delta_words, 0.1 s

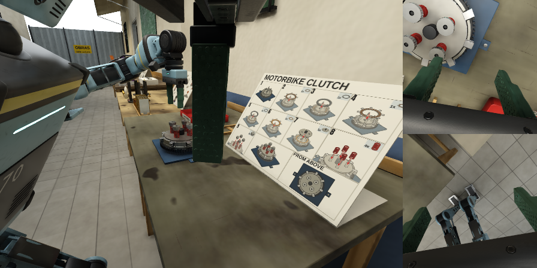R -3 55 60, 0 100 0, -14 0 -99, 110. L -97 153 711, 0 100 0, -56 0 83, 70. Base. Camera 307, 0 36 93, 100 -1 0

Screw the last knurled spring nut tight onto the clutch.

R left 1 L left 35 up 16 away 36 tipaway 0 open 3 B500500500
